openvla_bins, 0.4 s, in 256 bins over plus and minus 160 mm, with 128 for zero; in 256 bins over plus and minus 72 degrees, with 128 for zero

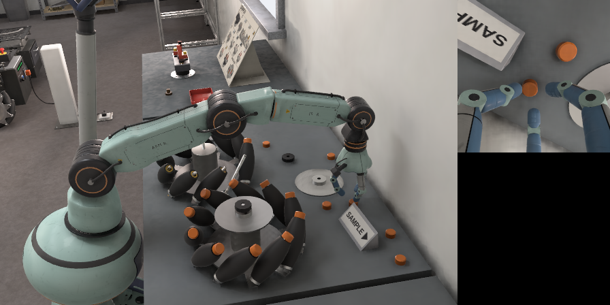R 354 114 1436, 7 86 51, -25 -48 84, 36, tips 0 -26 146, 23 13 146, -23 13 147. Base. Camera 895, -7 -86 -51

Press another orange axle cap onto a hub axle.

133 140 133 128 128 128 65 128 128 128 128 128 128 128 128 128 128 128 128
